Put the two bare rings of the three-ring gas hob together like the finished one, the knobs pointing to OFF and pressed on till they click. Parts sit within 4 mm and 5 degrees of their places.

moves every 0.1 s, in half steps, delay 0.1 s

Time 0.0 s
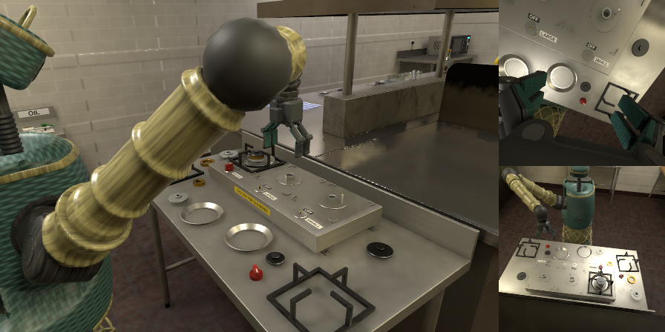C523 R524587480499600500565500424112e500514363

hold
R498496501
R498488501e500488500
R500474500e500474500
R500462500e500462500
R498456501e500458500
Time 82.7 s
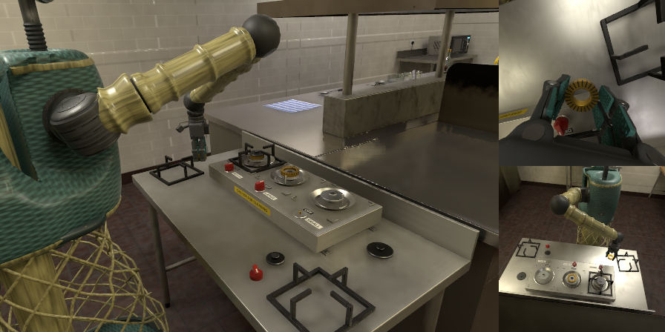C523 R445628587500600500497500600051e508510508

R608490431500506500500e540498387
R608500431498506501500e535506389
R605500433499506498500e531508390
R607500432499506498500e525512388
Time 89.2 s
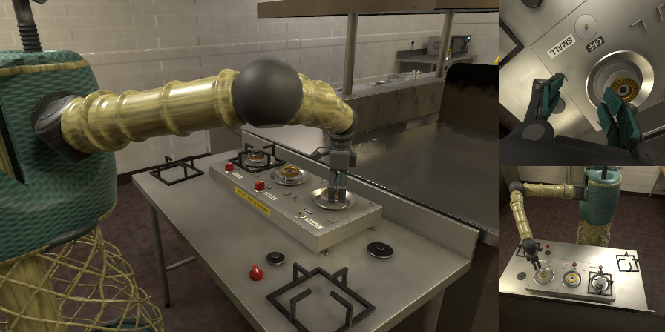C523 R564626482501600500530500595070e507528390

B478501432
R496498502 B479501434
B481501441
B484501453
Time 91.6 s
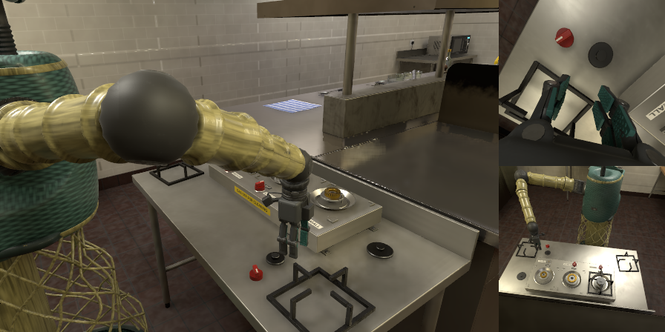C523 R524642444500600500555500583049e470527350

R446546564e533512543
R466536542
R483524523
R491512509
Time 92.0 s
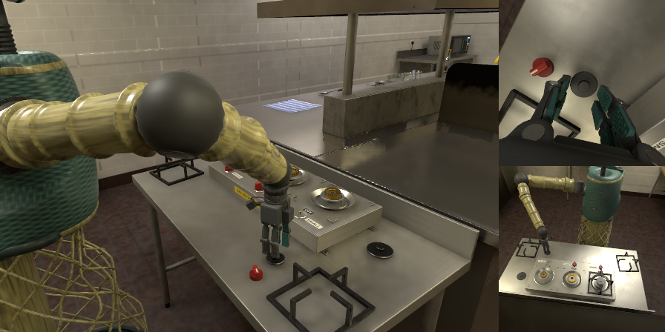C523 R514651455500600500555500583049e477529360

hold
hold
hold
hold
R501516502
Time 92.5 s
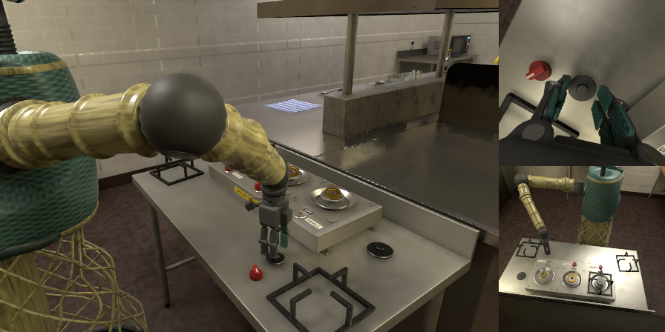C523 R514652456500600500555500583049e478529361

R504530503
R503532501
R501522502
R498510501
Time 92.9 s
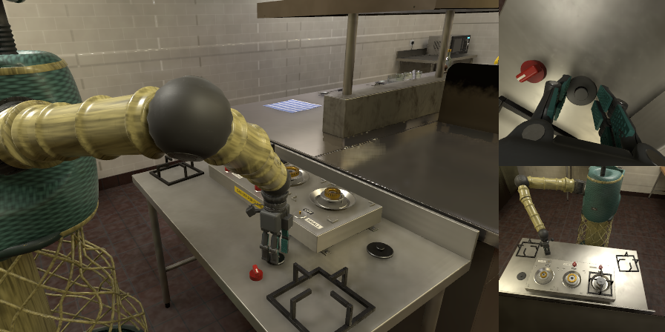C523 R514658456500600500555500583049e479531363

hold
R500500500500500500461
R500500500
hold
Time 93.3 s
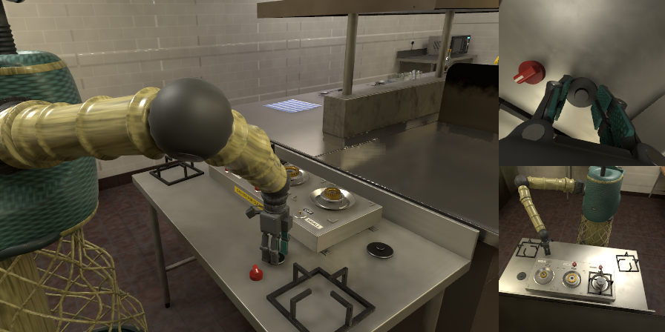C523 R514658456500600500555500583038e480532364

hold
hold
hold
R498482501
R499458503e489484488
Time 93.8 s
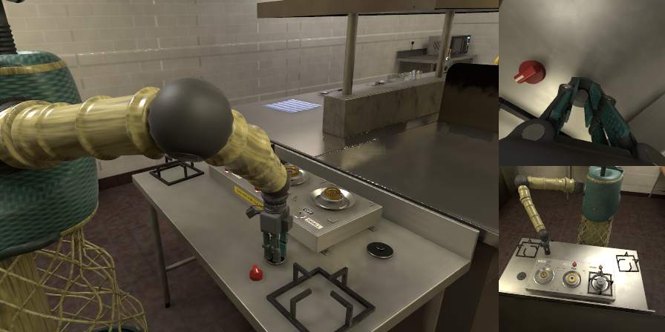C523 R514658456500600500555500583021e480531364

R509426513e487474489
R524406528e493464504
R549412553e512462539
R571432575e530470570
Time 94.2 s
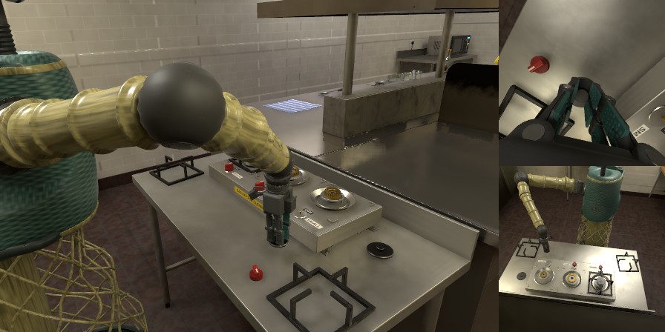C523 R518642460500600500555500583021e478526362

R583452589e540484590
R587464591499500498500e541492596
R587466591e538496598
R588466593e534502600
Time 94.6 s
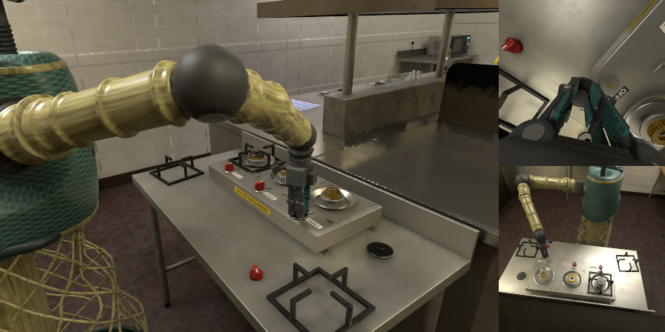C523 R536632478499600499555501583021e485522380

R588466593e532508599
R586468590e527510599
R578472580e522512593
R568478570e517514584
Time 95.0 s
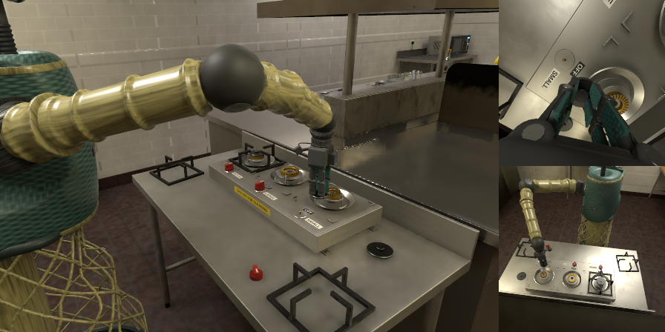C523 R554626498499600500555501583021e492523402

R555486554e513516568
R542496543
R526504527
R515508515
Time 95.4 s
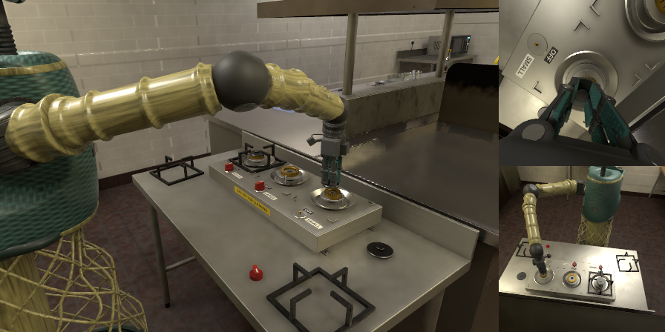C523 R565624509500600500555501583021e495527418

R505508504
hold
hold
hold
hold
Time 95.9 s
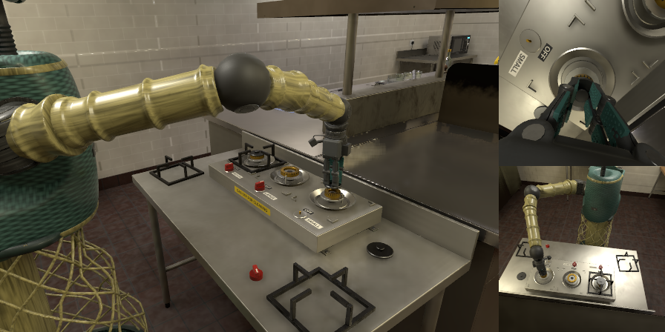C523 R566625510500600500555500583021e496528421

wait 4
R500508500
R501516502501500502500
R501520502
R500516500
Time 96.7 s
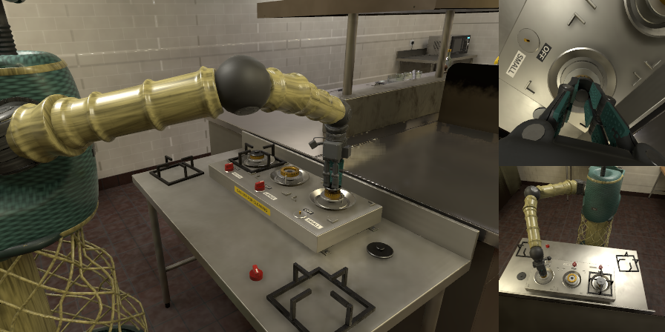C523 R567628510499600500555500583021e496530421

R498514501
R498510501
R498506501
R500504500
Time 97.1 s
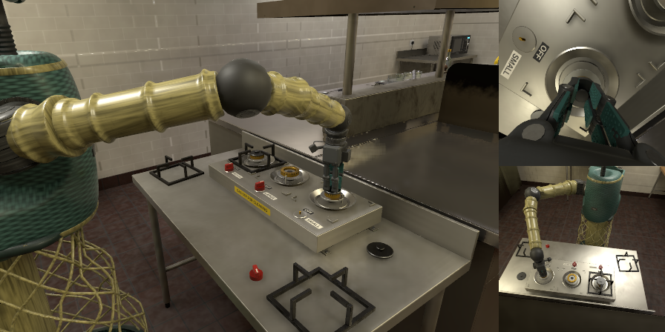C523 R567631510499600500555500583021e496531422

hold
hold
R500498500
hold
hold
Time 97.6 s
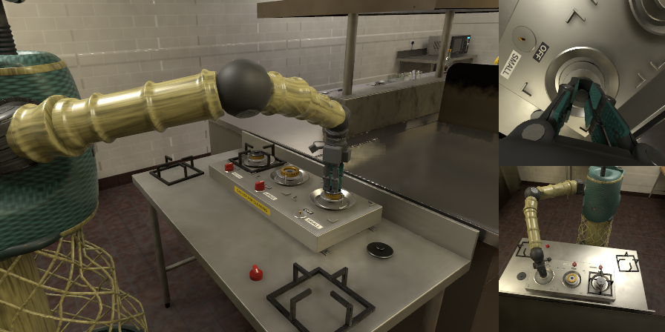C523 R567631510499600500555500583021e496531422

hold
R498500501500500500519
hold
hold
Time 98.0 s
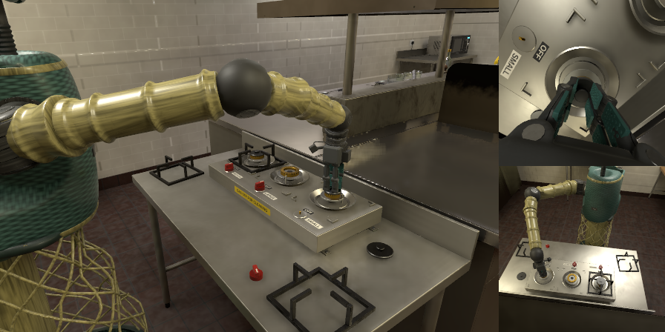C523 R567631510499600500555500583033e496531421

hold
hold
R500488500
R503472496
R515464473
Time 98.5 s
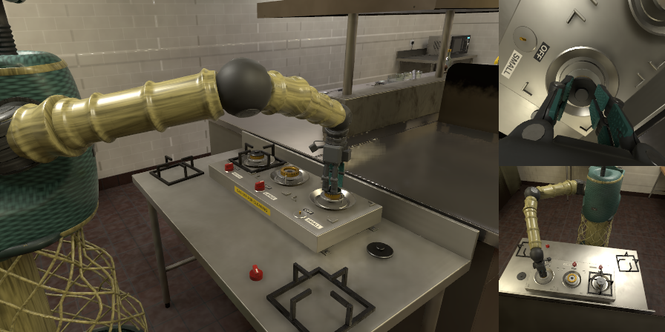C523 R567629510499600500555500583040e496531421

R533466443500500500503
R547474415e495500450
R555486401500500500500e497512445
R560498397e496518447
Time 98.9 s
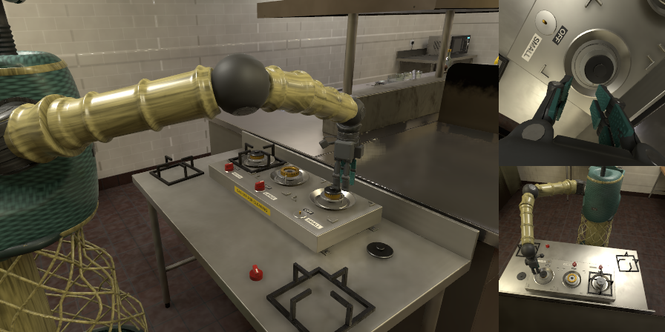C523 R574623496499600500555500583043e495528415

R560504398
R556522403
R554542407499500498503
R544570423e504550482
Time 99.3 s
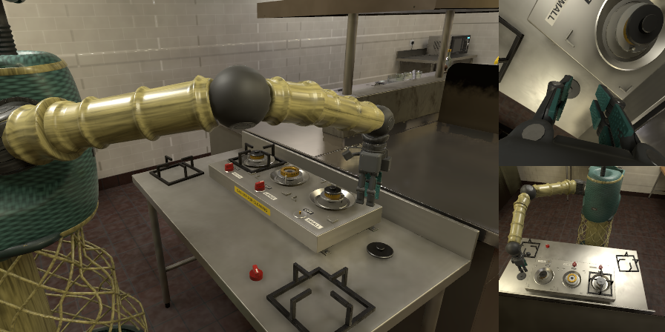C523 R587626475499600500555500584043e495533406

R533590443e508562493
R520596466e505560502
R509586484
R503564496
